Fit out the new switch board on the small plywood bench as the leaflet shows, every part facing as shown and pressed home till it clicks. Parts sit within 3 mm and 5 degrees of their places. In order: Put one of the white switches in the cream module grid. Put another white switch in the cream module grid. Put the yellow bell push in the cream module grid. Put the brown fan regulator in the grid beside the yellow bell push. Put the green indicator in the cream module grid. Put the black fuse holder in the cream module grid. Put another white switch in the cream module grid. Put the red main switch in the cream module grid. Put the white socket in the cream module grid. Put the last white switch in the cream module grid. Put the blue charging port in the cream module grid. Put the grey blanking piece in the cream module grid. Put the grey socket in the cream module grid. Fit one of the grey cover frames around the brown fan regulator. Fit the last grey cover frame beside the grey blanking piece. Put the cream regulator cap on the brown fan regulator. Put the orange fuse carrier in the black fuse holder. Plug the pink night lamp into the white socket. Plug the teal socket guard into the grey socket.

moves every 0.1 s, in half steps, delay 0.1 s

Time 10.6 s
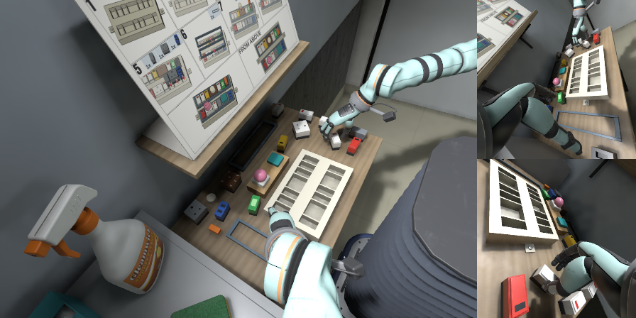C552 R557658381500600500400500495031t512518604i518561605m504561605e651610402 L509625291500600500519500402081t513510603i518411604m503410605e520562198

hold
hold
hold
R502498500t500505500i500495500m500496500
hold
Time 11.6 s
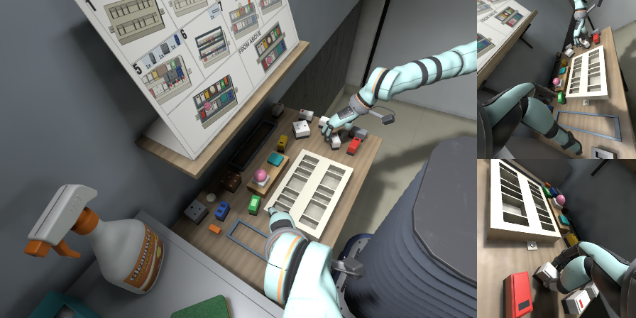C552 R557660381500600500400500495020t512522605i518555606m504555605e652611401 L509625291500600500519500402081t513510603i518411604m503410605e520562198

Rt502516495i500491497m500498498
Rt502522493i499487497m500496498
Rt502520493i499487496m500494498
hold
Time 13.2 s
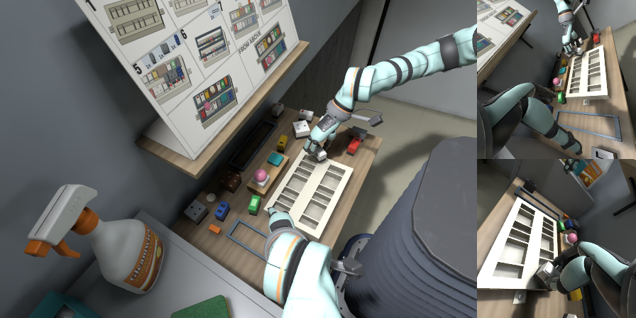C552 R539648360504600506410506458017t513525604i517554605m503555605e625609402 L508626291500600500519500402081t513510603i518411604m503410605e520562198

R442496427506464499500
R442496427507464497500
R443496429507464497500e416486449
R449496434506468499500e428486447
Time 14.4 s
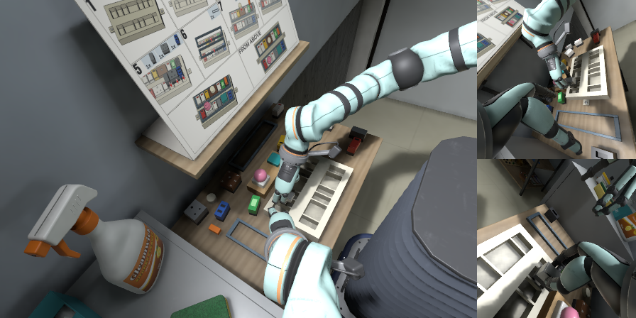C552 R514648330501598518443515419017t512525604i517554605m503555605e587601380 L509625291500600500519500402081t513510603i518411604m503410605e520562198

hold
R502498500
hold
hold
hold
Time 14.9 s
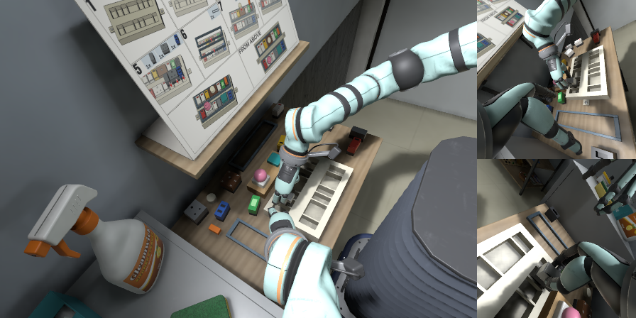C552 R514649330501598518443515419017t512525604i517554605m503555605e587601379 L509625291500600500519500402081t513510603i518411604m503410605e520562197

hold
hold
R504496501
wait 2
R504498501
hold
R504500501
R506502499500502500500
R506504499
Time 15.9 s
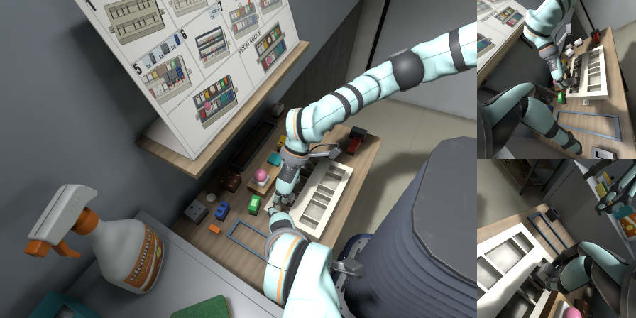C552 R514649330501598518443515419017t512525604i517554605m503555605e588602380 L509625291500600500519500402081t513510603i518411604m503410605e520562198

R504504501
R504506501498500500500
R505504495
R504500490498500502500
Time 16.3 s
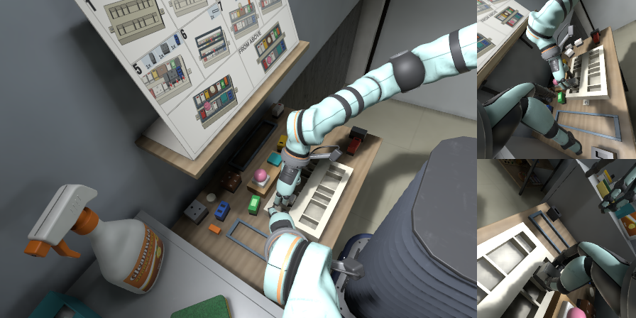C552 R515651329502599517443515419017t512525604i517554605m503555605e588603379 L509625291500600500519500402081t513510603i518411604m503410605e520562198

R505500497489500502500
R505502507480498500500
R504502511475498502500
R502504513481500503500
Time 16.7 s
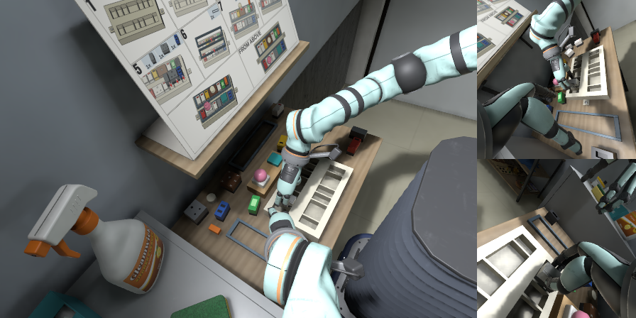C552 R515652329501600507443506418017t512525604i517554605m503555605e590604380 L509626291500600500519500402081t513510603i518411604m503410605e520562198

R502504511490500500500
R503502505494500499500
Rt503518494m501493498
hold
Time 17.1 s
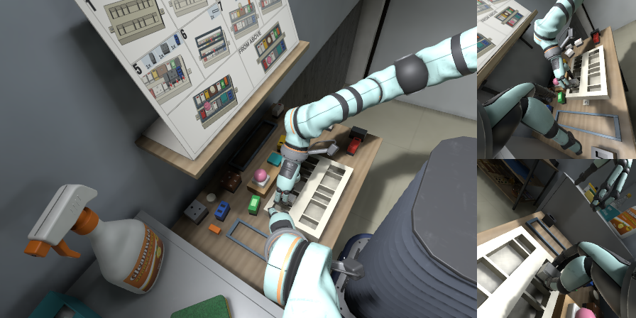C552 R515653330500600499443499418017t512525604i517554605m503555605e592606381 L509625290500600500519500402081t513510603i518411604m503410605e520562197

hold
R502500502t504525490i499482493m500491496
R502504500500500498500t506537481i499474488m500486494
R502508500499500496500t506538479i499473487
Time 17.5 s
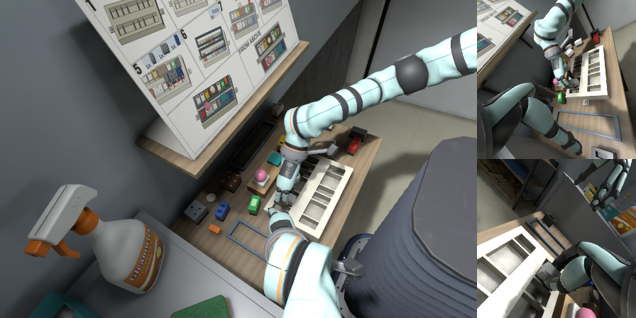C552 R515653330500600499443499418017t512525604i517554605m504554605e593606381 L509625291500600500519500402081t513510603i518411604m503410605e520562198

R502510502499500496500t506539478i500472486m500485493
R501514504499500496500
R501516504
R501520504m501486495
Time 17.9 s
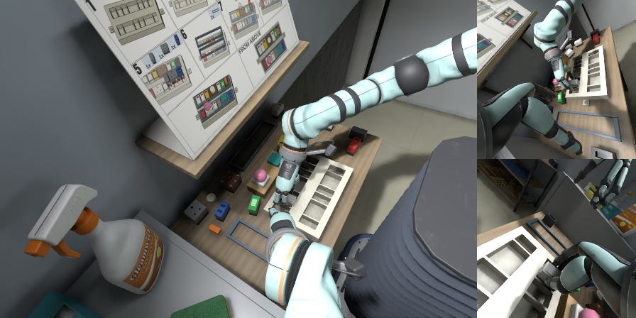C552 R515655330503600497443500418016t512526604i517554605m502554604e591606380 L509625290500600500519500402081t513510603i518411604m503410605e520562198

R502516502
R504518503
R504522503
R502524502
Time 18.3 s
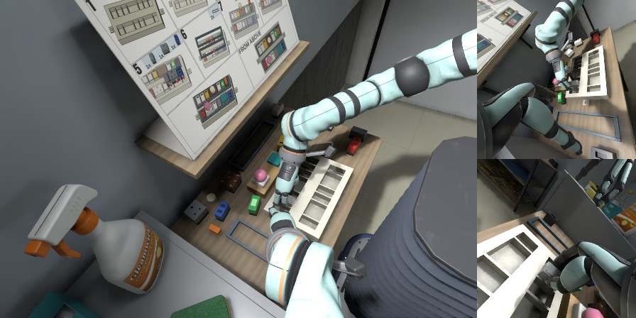C552 R515656330503600497443499418016t512526604i517554605m503554604e591606379 L509625290500600500519500402081t513510603i518411604m503410605e520562198

hold
hold
R504508503
R504502503
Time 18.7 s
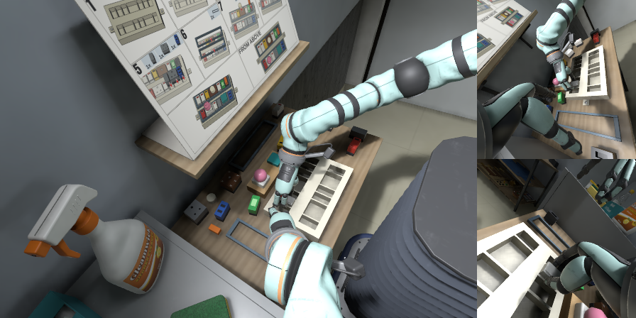C552 R514657330503600497443499418016t512525604i517553605m503554604e591606378 L509626291500600500519500402081t513510603i518411604m503410605e520562198

R504498503
R504496501
hold
hold
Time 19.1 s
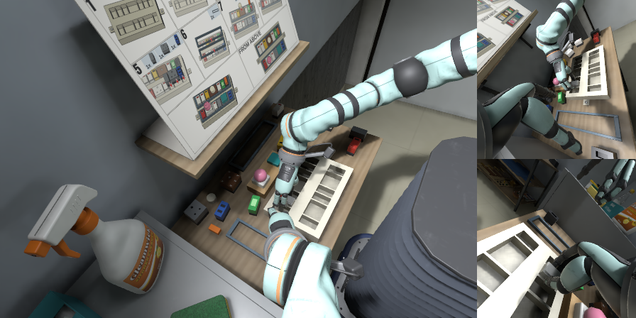C552 R515657330504600497443500418016t512525604i517553605m503554605e592606379 L508626291500600500519500402081t513510603i518411604m503410605e520562198

R504496501t503526489i500483493m501491496
Rt500505499i500497499m500498499
R504494501t500499500i500501500m500501500
Rt500499500i500501500m500501500
R502494500t500498500i500501500m500501500
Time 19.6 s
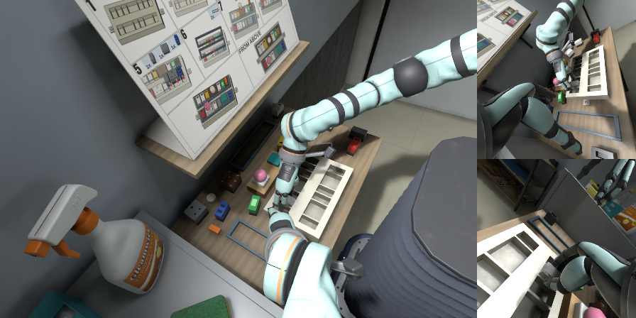C552 R515657330504600497443500418020t512523605i517556605m502556605e592606379 L508625291500600500519500402081t513510603i518411604m503410605e520562198

R502490502t500498500i500501500m500502500
R503482505500502502500t501492500i500507500m500507500
R506474511502506502500t501488500i500514500m500512500
R513474531502514500500t501485500i501517500m501515500
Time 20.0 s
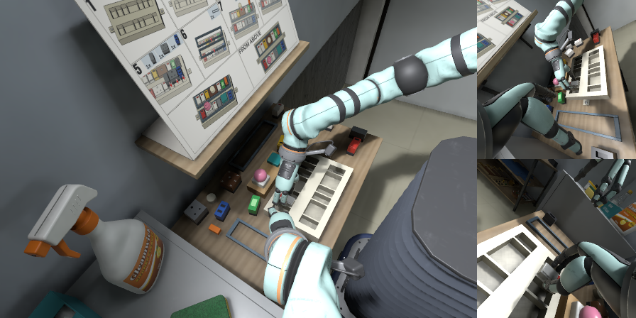C552 R515654331503600498442500418030t512518605i517560605m502561605e592606380 L509625291500600500519500402081t513510603i518411604m503410605e520562198

R519478552500526500500i501510500m501510500
R526486574496536499500t500494500i501503500
R529494586496542497500t500498500m500501500
R530498593497546495500
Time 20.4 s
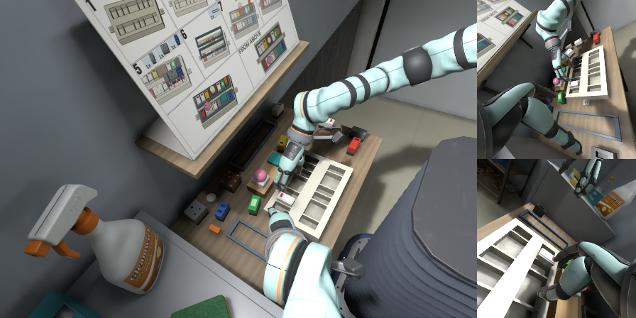C552 R519651344503600496426499433055t513506605i518573606m503573605e600607389 L509625291500600500519500402081t513510603i518411604m503410605e520562198

R530500593496546497500
R530498593496546497500e562508529
R530498593494546497500
R532498595494546499500
